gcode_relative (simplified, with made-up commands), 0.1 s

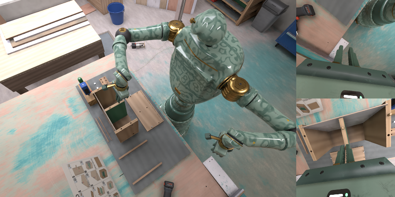R 532 -113 328, 25 -1 -97, -1 -100 1, 6. L 250 407 321, 0 0 -100, -91 -41 0, 18. Base. Camera 651 315 1183, -28 -35 -89, -83 56 4

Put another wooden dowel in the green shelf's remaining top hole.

T1 G91 G1 X0.3 Y0.0 Z0.0 A0.0 B0.0 C0.0 S0.2
